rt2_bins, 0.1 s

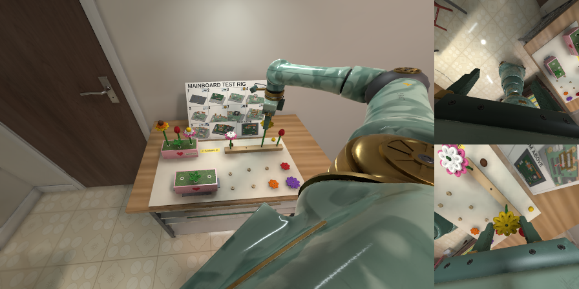R 373 -568 187, -5 -2 -100, 41 -91 0, 55. L 455 190 445, 0 0 -100, 0 -100 0, 110. Base. Camera 115 -53 607, 52 -45 -73, -65 -76 0

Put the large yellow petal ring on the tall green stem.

0 128 128 126 128 128 128 142 128 128 128 128 128 128 0 128 128 128
